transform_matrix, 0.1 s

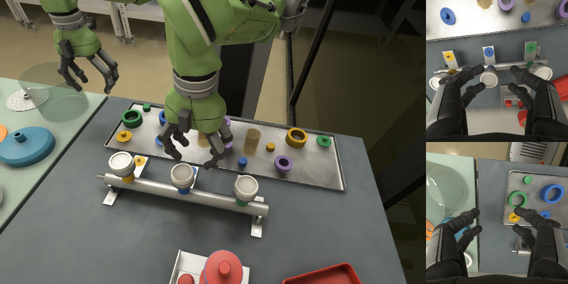R 441 -292 145, 0 1 -100, -19 98 1, 60, tips 18 -38 146, 18 38 146, -18 38 147, -18 -38 146. L 598 42 171, 1 0 -100, 5 100 0, 44, tips 19 30 147, 18 -30 146, -18 -30 146, -18 30 146. Base. Camera 852 132 518, -63 -14 -76, -27 96 4
right matrix: -0.982 -0.188 -0.003 0.441 -0.188 0.982 0.006 -0.292 0.002 0.006 -1.000 0.145; gripper: 0.060; thumb: 0.018 -0.038 0.146; index: 0.018 0.038 0.146; middle: -0.018 0.038 0.147; ring: -0.018 -0.038 0.146
left matrix: -0.999 0.052 0.010 0.598 0.052 0.999 -0.003 0.042 -0.010 -0.003 -1.000 0.171; gripper: 0.044; thumb: 0.019 0.030 0.147; index: 0.018 -0.030 0.146; middle: -0.018 -0.030 0.146; ring: -0.018 0.030 0.146
base: 0.000 0.000 0.000

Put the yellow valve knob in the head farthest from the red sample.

right matrix: -0.982 -0.188 -0.002 0.441 -0.188 0.982 0.005 -0.292 0.001 0.005 -1.000 0.146; gripper: 0.061; ring: -0.018 -0.039 0.146
left matrix: -0.990 0.143 0.000 0.553 0.143 0.990 0.004 0.078 0.000 0.004 -1.000 0.164; index: 0.018 -0.031 0.146; ring: -0.018 0.031 0.146
